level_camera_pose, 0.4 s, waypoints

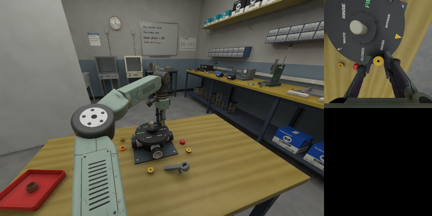R -3 351 565, 0 100 0, -45 0 89, 32. Base. Camera 468, 0 43 91, 100 0 0
R499588391500600500455500589032 B500500500

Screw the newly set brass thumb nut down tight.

R499588391500600500509500600019
